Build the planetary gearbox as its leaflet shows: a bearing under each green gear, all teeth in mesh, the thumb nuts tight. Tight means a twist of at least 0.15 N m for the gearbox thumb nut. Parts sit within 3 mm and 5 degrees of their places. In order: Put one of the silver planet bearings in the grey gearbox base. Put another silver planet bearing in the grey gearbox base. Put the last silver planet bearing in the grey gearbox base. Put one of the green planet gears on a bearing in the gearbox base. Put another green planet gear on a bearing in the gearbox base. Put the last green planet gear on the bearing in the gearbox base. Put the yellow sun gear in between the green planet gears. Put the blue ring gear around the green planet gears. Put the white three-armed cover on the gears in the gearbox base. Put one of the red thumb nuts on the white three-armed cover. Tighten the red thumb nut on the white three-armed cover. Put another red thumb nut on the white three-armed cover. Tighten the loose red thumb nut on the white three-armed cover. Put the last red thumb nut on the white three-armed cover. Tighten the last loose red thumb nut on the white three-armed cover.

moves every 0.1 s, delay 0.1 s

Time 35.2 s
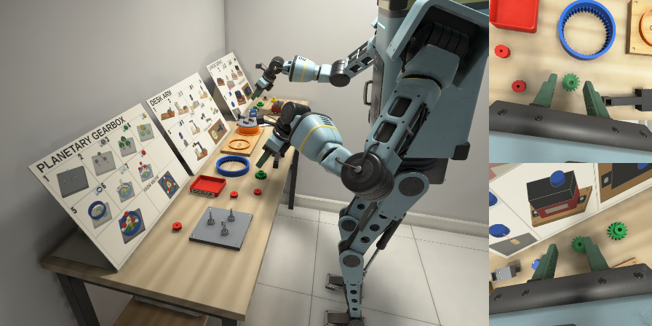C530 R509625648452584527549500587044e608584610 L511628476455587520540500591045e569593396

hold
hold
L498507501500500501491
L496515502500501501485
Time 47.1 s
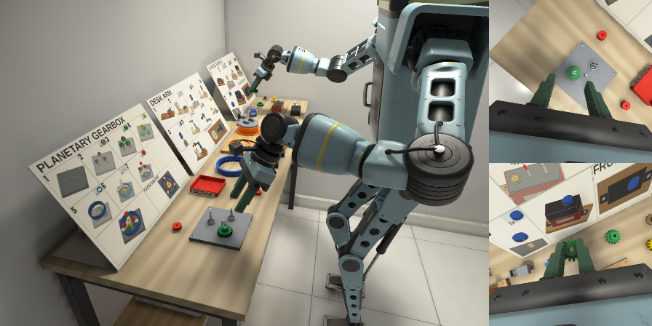C530 R506612647453584527549500587020e604578608 L491615399452587488476500597050e578566357

B503528500
B503531500
B503533500
B504534500
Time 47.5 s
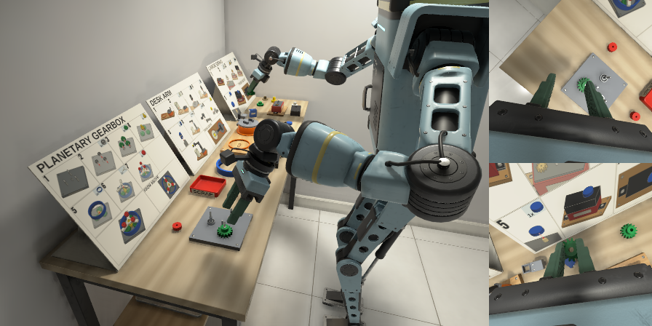C530 R502612635453584527549500587020e600578597 L487615388452587488476500597050e574566346

B504536500
B504537501
B504539501
B504539500
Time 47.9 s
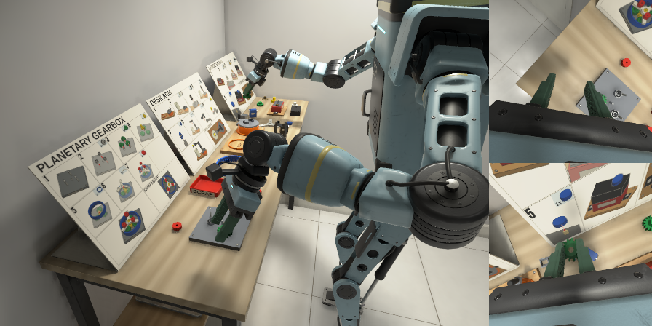C530 R496612621453584527549500587020e594578582 L481616373452587488476500597050e568566331

B504539500
B504539500
B504538500
B504537500
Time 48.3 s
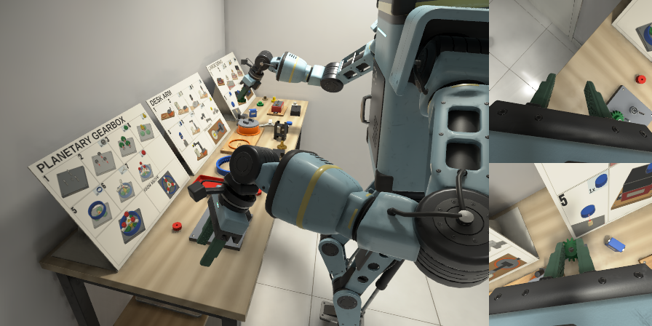C530 R490612605453584527549500587020e588578566 L475615357452587488476500597050e562566315

B504535500
B504534500
B503532500
B503529500
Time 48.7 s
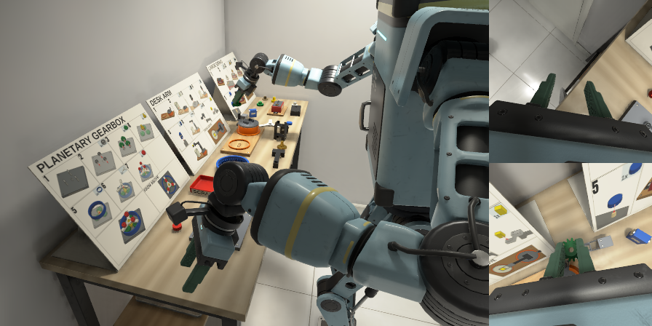C530 R485612590453584527549500587020e583578552 L470616342452587488476500597050e557566301

B503526500
B503523500
B502520500
B501517500
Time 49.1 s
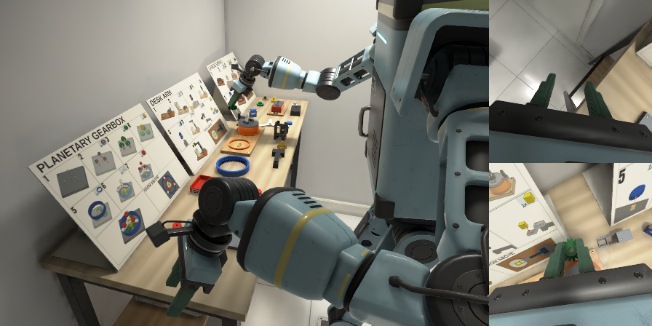C530 R480612579453584527549500587020e579578541 L466616331452587488476500597050e553566290

B501513500
B501509500
B501506500
hold
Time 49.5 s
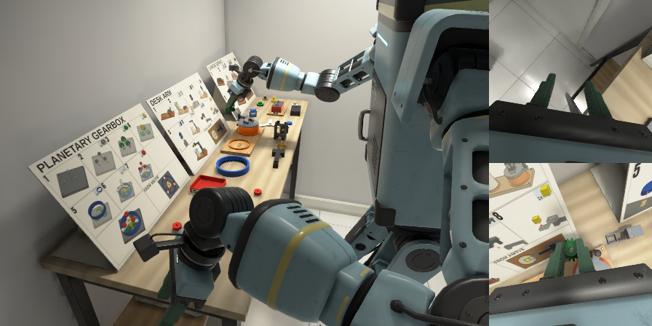C530 R478611574453584527549499587020e577578535 L464616326452587488476500597050e551566284

hold
hold
R500500491500498500500
R499500479500496500500
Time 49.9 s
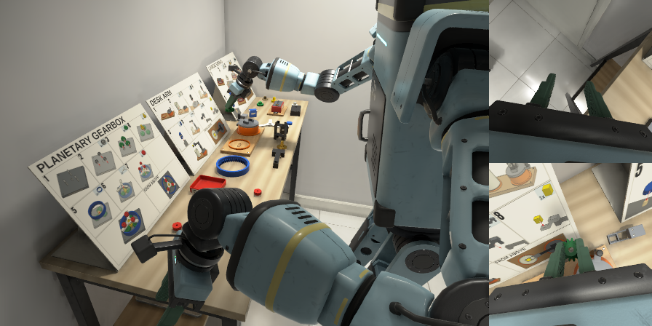C530 R478612573453584527549500587020e576578535 L464615325452587488476500597050e550566284

R498500464500494500500
R497500454500492500500
R497501447500491500500
R497501445499490500500
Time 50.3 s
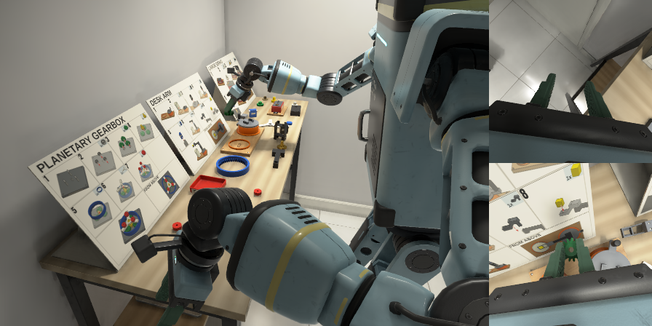C530 R477612560451584523541499591020e579582533 L463616325452587488476500597050e550566284

R497501444499490500500e500513487
R497500444500490500500
R497500444500490500500
R497500445500490500500
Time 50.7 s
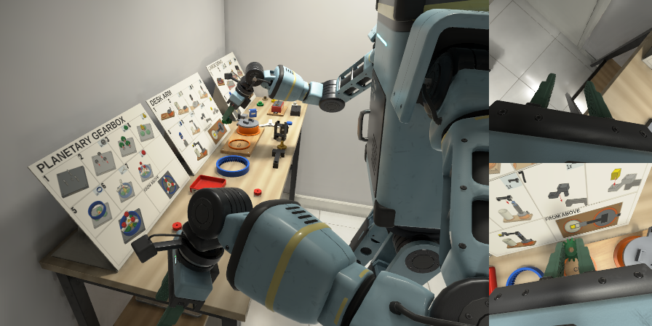C530 R476612536448584516528500596020e579587528 L463616325452587488476500597050e550566284

R497501444499490500500
R497501445499491500500
R497500445500490500500
R497499445500490500500e488508480
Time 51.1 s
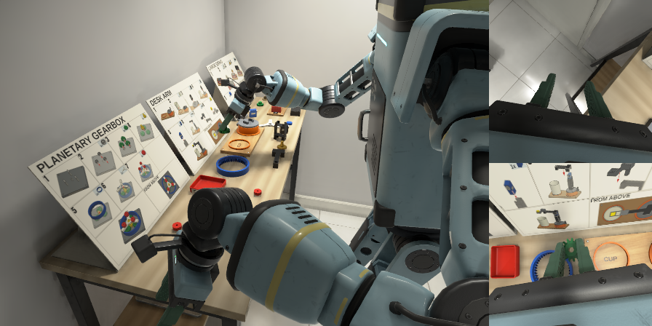C530 R475612512446584508514500599020e576590523 L463616325452587488476500597050e550566284

R498500445500490500500
R498501444500490500500
R498500445500490500500e484498488
R497500445499491500500e483496488
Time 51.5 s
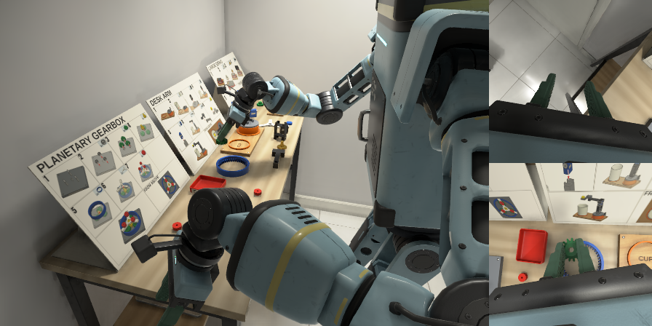C530 R474612488445584500499499600020e571593514 L463616325452587488476500597050e550566284

R497500445499490500500e482497484
R498500444500490500500e480494485
R499501444500490500500e480494483
R498500445500490500500e481496479
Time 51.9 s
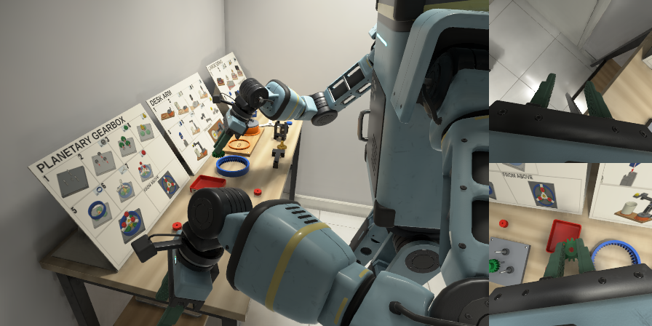C530 R473612464446584492485500599020e564591508 L463616325452587488476500597050e550566284

R498500444499490500500e479492480
R498500445500490500500e479491479
R498499446500490500500e480492474
R498501445499490500500e479488476
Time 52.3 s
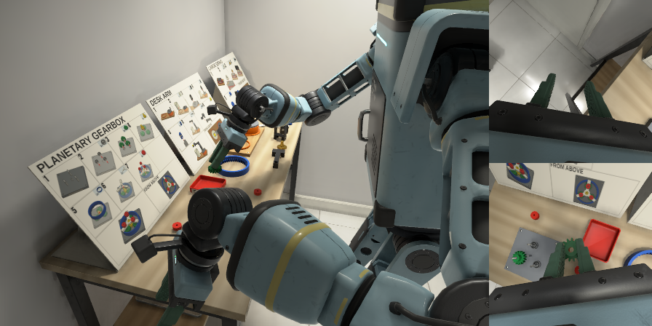C530 R473612440448584484470499596020e555588499 L463615325452587488476500597050e550566284

R498501448499491500500e481487476
R499504453500491500500
R500511464500492500500
R499516476500494500500
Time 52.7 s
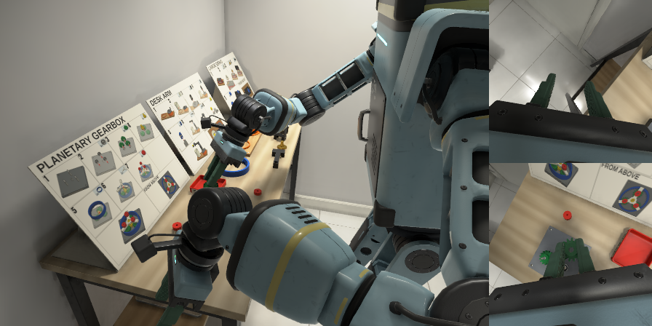C530 R472614418451584477457500590020e548584488 L463615325452587488476500597050e550566284

R499518486500495500500
R500516492499496501500
R500510496
R500504499500500500500
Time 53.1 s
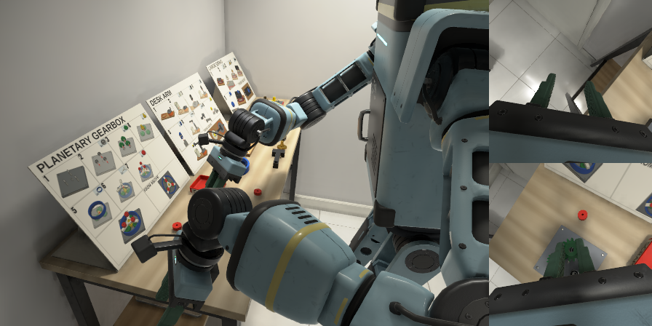C530 R472621410453584473450500587020e547585483 L463616325452587488476500597050e550566284

hold
hold
R500503501
R500506502
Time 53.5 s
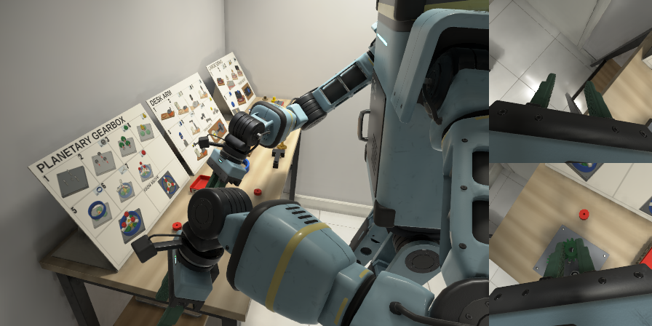C530 R472622410453584473450500587020e548585482 L463616325452587488476500597050e550566284

R501508502500501500500
R501508502
R500509502
R500509502
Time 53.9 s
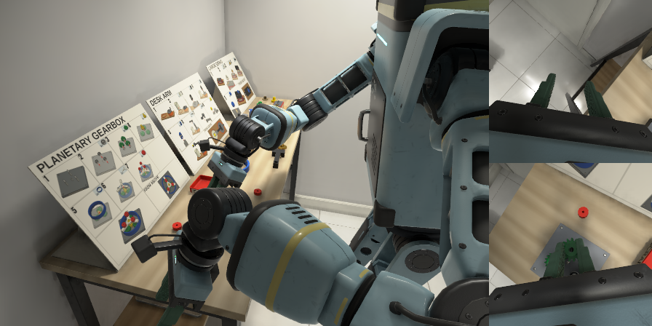C530 R472625411452584473451500587020e549586483 L463616325452587488476500597050e550566284

R500510502
R500511501
R500512500
R500511499
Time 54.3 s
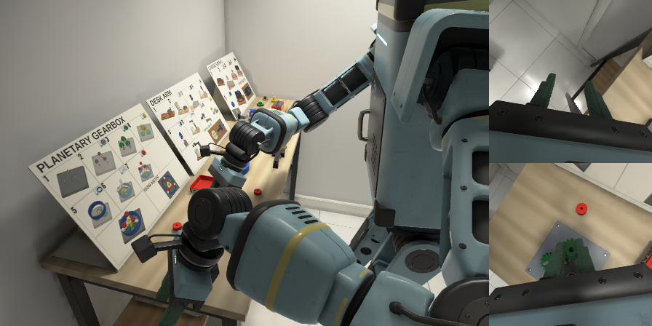C530 R472629411452584473451500587020e550587483 L463616325452587488476500597050e550566284

R500507500
hold
hold
hold
R500500500500501500500
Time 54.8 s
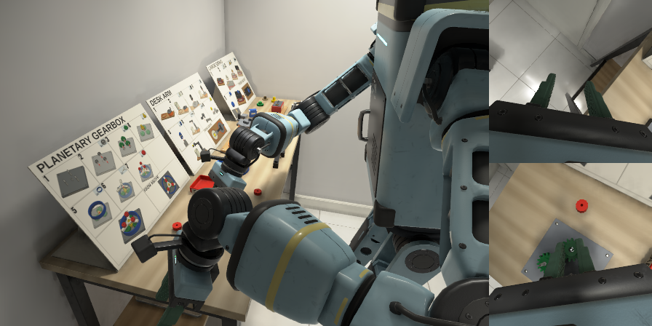C530 R472632411452584473451500587020e550588482 L463615325452587488476500597050e550566284

hold
R500502500
R500503500
R500504500
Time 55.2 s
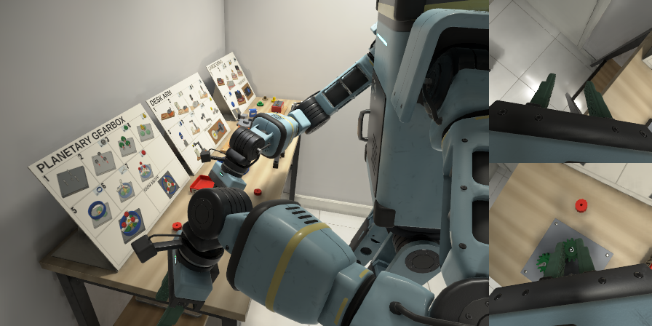C530 R472633411452584474452500588020e551588482 L463616325452587488476500597050e550566284

R500503500
R500504500
R500505500
R500506500
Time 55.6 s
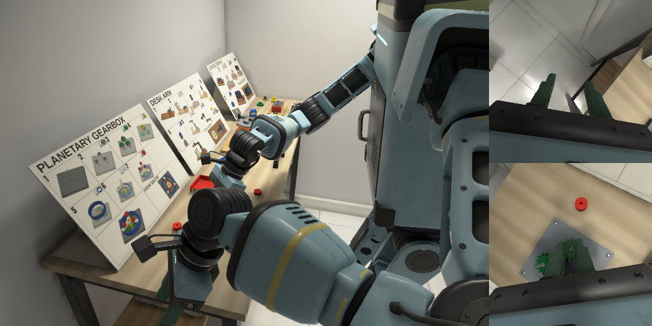C530 R472634411452584474452500588020e551588482 L463616325452587488476500597050e550566284

R500505500
R500505500
R500505500
R500504500
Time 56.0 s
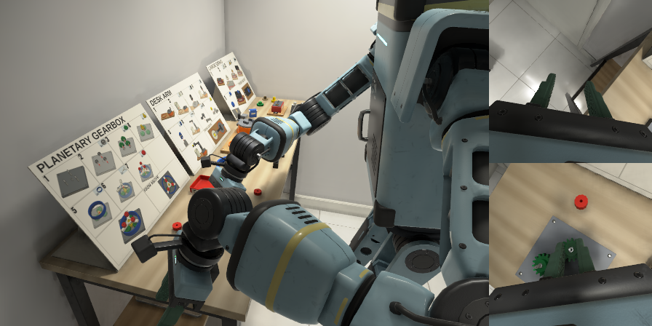C530 R472637411452584474452500588020e551589481 L463616325452587488476500597050e550566284

hold
hold
R500502500500500499514
R500502500500500499507
R500502500500500500500
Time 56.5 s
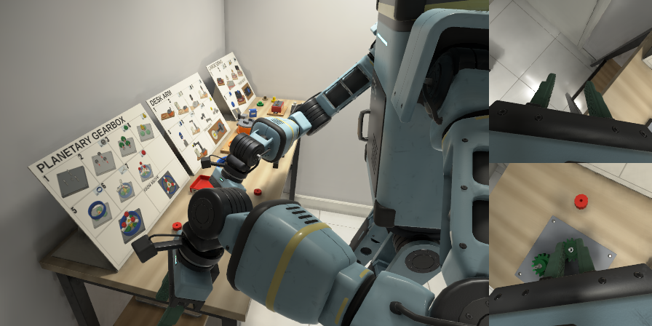C530 R472637411452584474452500588022e551589481 L464616325452587488476500597050e550566284

hold
R500499500
R500493500
R500486500
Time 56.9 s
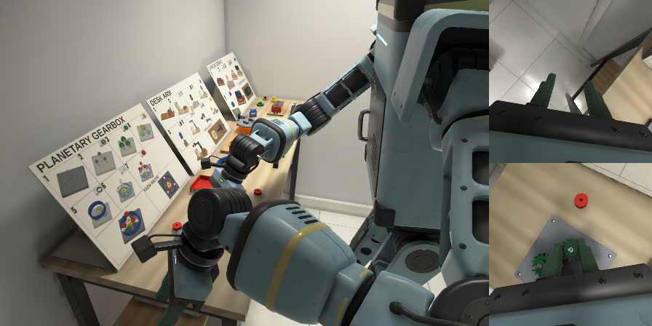C530 R472637411452584474452500588027e551589481 L463616325452587488476500597050e550566284

R500477500
R500469500
R499466500
R500469501
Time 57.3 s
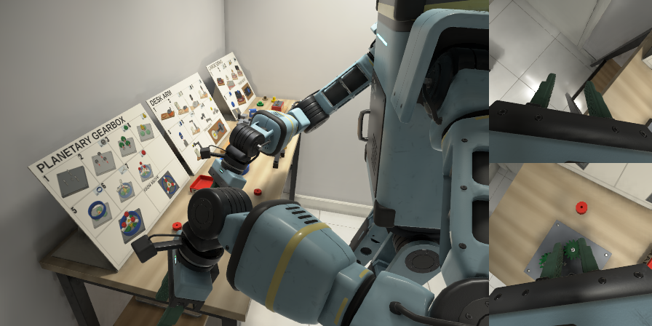C530 R472628411452584474452500588027e549587483 L463615325452587488476500597050e550566284

R500476501
R500483500
hold
R500497500
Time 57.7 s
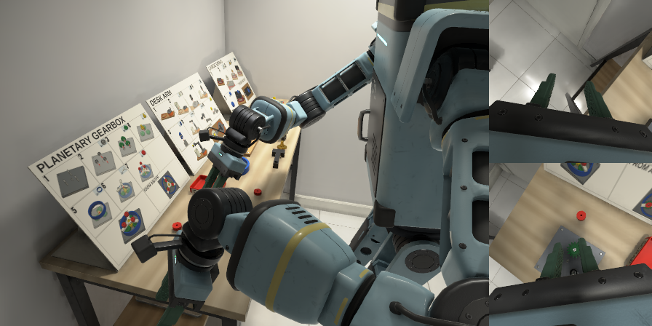C530 R472617411452584474452500588027e547584484 L463616325452587488476500597050e550566284

R500500500
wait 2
B500498500
B501495500
B501491500
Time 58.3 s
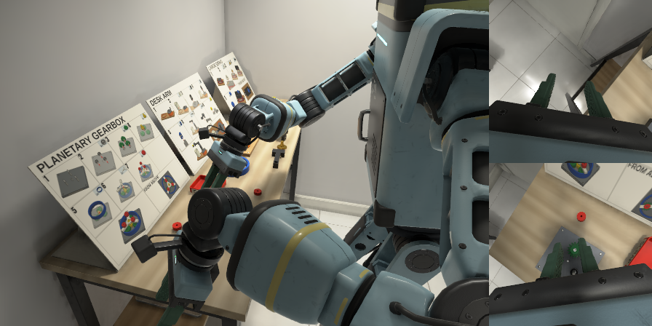C530 R472616411452584474452500588027e547583484 L463616325452587488476500597050e550566284

B501487500
B501483500
B502480500
B502477500
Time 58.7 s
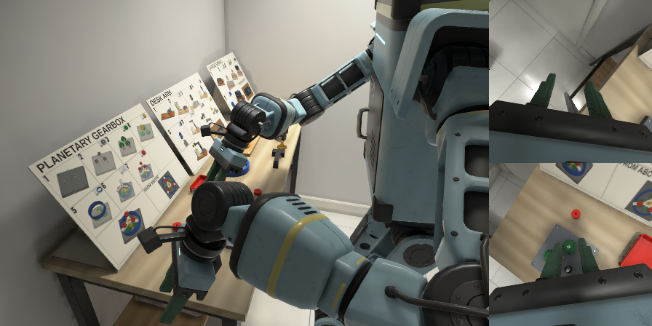C530 R473616416452584474452500588027e547583489 L464616331452587488476500597050e551566289

B502474500
B503471500
B503469500
B503467500
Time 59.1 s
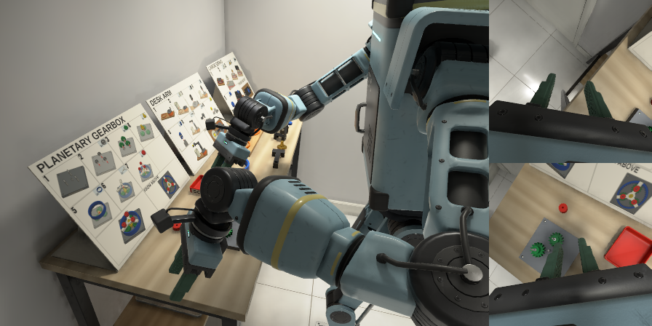C530 R475616427452584474452500588027e549583500 L466616341452587488476500597050e553566300

B503464500
B503463500
B503462499
B504461499
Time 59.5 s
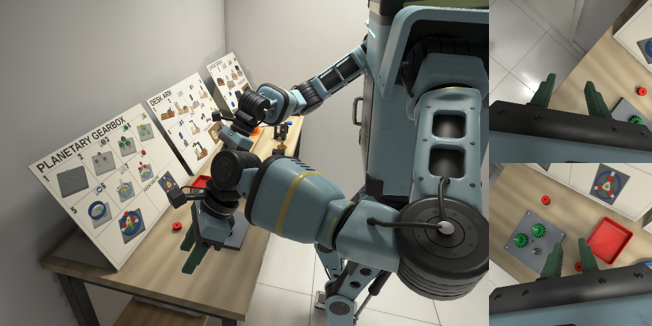C530 R477616442452584474452500588027e552583515 L469616356452587488476500597050e556566315

B504461500
B503461500
B503461500
B503462500
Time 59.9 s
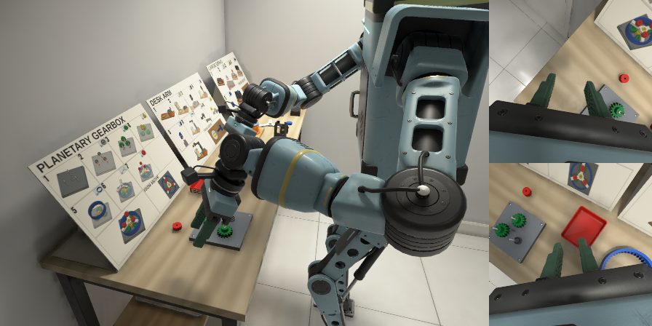C530 R480616459452584474452500588027e555583532 L471616373452587488476500597050e558566332

B504463500
B503465500
B503467500
B503469500
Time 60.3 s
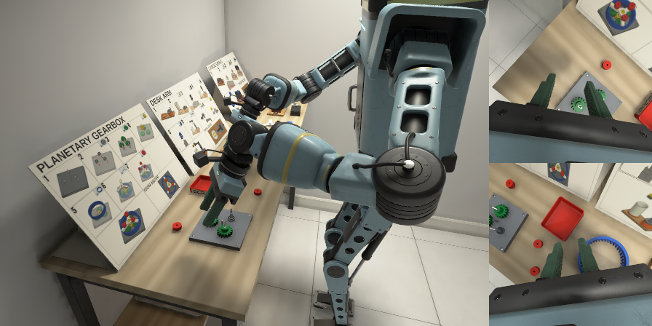C530 R482616475452584474452500588027e557583547 L474615389452587488476500597050e561566348

B503471500
B502474500
B502477500
B502480500
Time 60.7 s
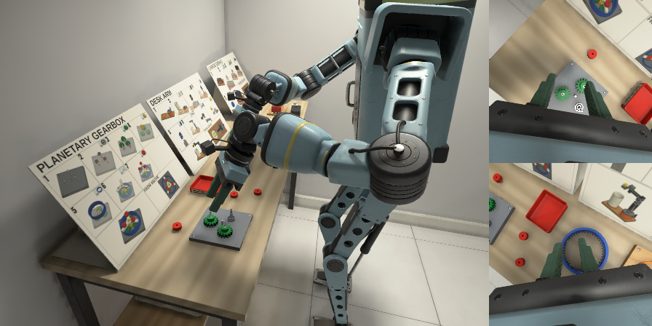C530 R485616488452584474452500588027e559583560 L476615402452587488476500597050e563566360

B501483500
B501487500
B501491500
B501495500
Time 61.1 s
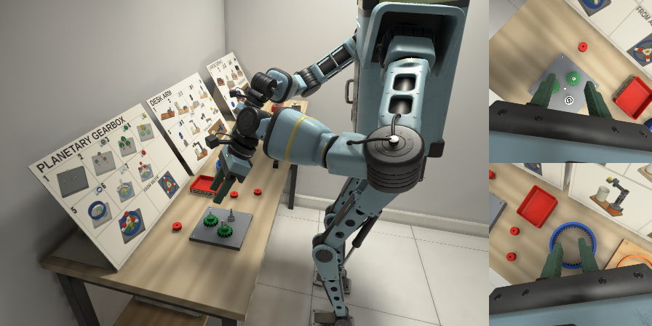C530 R486616495452584474452500588027e561583567 L477615409452587488476500597050e564566367

hold
hold
hold
hold
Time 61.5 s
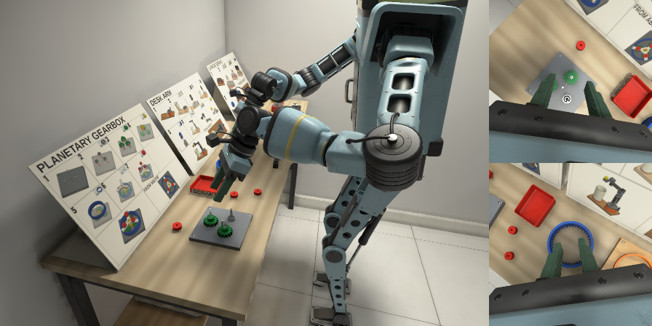C530 R486616496452584474452500588027e561583569 L477616410452587488476500597050e564566369

hold
R501494508500502500504
R503488517500505500500
R505489532500507500500
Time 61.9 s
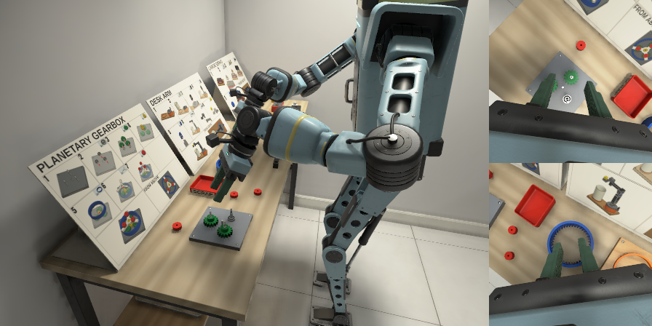C530 R486616497452584474453500588030e561583569 L477616410452587488476500597050e564566369

R508494544500508500500
R509498552500509500500
R510499555500510500500
R510500556500510499500
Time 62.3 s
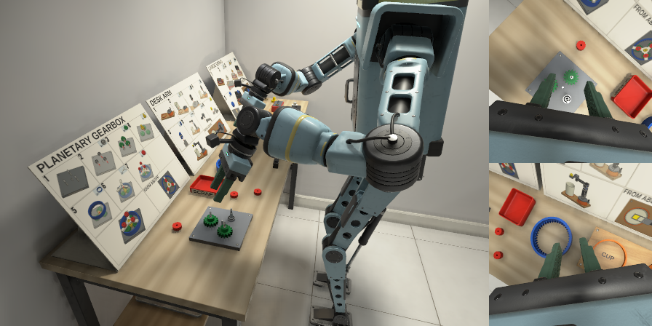C530 R489612514449584480463500593031e565585582 L477616410452587488476500597050e564566369

R510501555500510499505
R510501555500510500500
R510502555500510500500
R510501556500510500500
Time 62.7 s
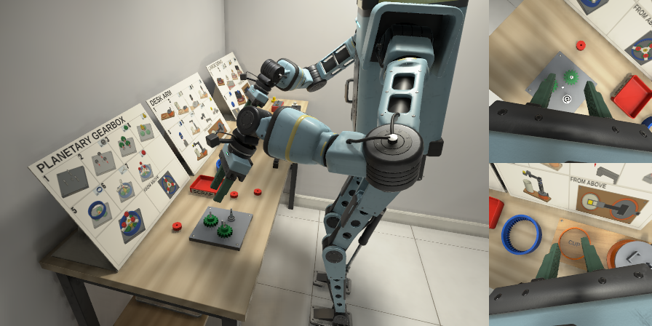C530 R493612539447584488478500598036e575586598 L477616410452587488476500597050e564566369

R510501556500510500500
R510501555500510500500
R510501555500510499500
R510501556500510499500
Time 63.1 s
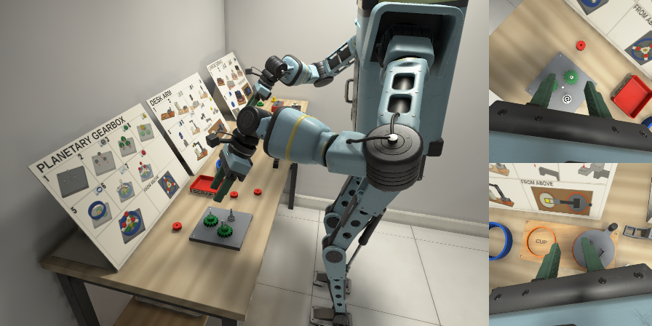C530 R498612563445584496493500600036e586584611 L477616410452587488476500597050e564566369

R510501556500510500505
R510501555501510500500
R510501555501510500500
R511501556500510500500
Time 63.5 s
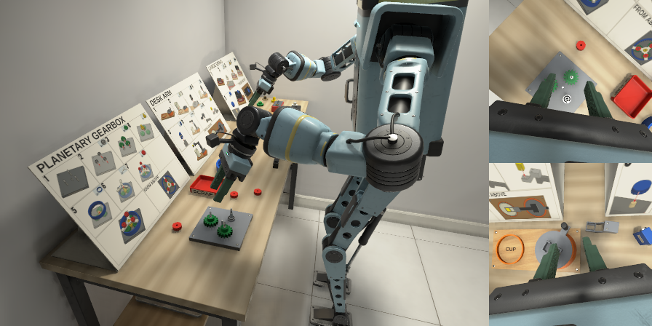C530 R502612587446584504507500600041e598580622 L478616410452587488476500597050e564566369

R511501557500510500500
R511501556500510500500
R510501556500510500500
R510501555500511500500
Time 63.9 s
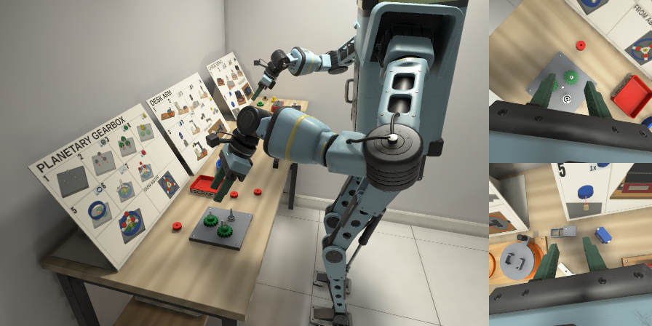C530 R506613611447584512522500598041e608574629 L478616410452587488476500597050e564566369

R511501555500511499504
R511501556500510499500
R511500556501510500500
R511501556501510500500
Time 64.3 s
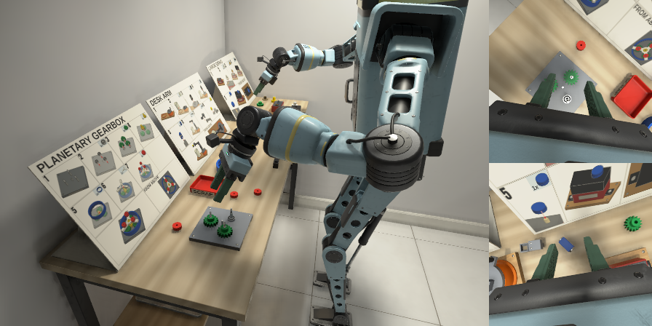C530 R511613635450584520537500593045e615568634 L477616410452587488476500597050e564566369

R511501556500510500500
R511503555500511500500
R510508552500511500500
R508523541501511500500
